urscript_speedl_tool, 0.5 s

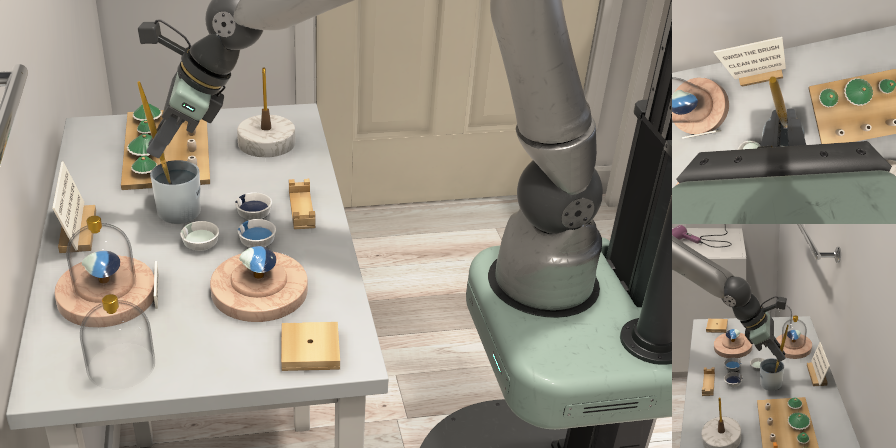R -247 663 1129, -54 84 -1, -2 0 100, 8. Camera 777, 1 58 82, 100 -1 0

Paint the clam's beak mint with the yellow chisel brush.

speedl(in_tool([-0.036, -0.006, -0.023, 0.00, 0.01, 0.00]), a=5)
rq_move(255)
